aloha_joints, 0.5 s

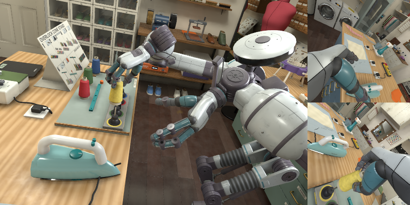R joints 124 18 -61 107 51 -88 32, 751 136 1105, 36 -6 -93, 71 66 24, 37, tips 22 29 153, 33 86 154, 8 87 154. L joints 46 99 19 142 -123 93 -15, 602 434 1163, 89 -13 -43, -4 -97 23, 119, tips 21 14 152, 30 -130 154, 6 -130 154. Torso joints 273. Base. Camera 684 951 1523, -9 -85 -51, -98 0 18
[0.811, 1.730, 0.334, 2.475, -2.144, 1.630, -0.258, 1.00, 0.021, 0.014, 0.152, 0.030, -0.130, 0.154, 0.006, -0.130, 0.154, 2.167, 0.318, -1.058, 1.867, 0.885, -1.543, 0.558, 0.31, 0.022, 0.029, 0.153, 0.033, 0.086, 0.154, 0.008, 0.087, 0.154, 0.273, 0.000, 0.000, 0.000]

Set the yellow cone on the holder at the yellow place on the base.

[0.810, 1.730, 0.334, 2.475, -2.144, 1.629, -0.258, 1.00, 0.021, 0.013, 0.152, 0.030, -0.130, 0.154, 0.006, -0.130, 0.154, 2.145, 0.320, -1.068, 1.886, 0.868, -1.539, 0.572, 0.19, 0.023, 0.041, 0.151, 0.033, 0.082, 0.153, 0.008, 0.080, 0.153, 0.272, 0.000, 0.000, 0.000]
